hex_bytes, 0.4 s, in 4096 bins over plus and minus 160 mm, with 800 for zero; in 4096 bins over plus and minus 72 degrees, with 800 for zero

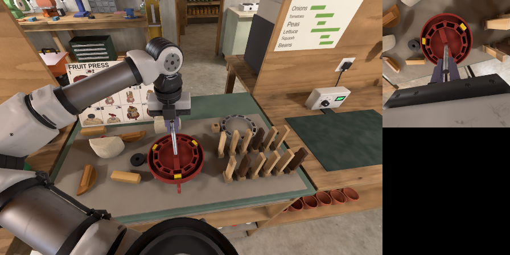R -58 366 351, 0 100 0, 100 0 5, 13. Base. Camera 1467, 0 72 70, 100 0 0

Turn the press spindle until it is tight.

8007FA8057FD801D7DF0F800800800
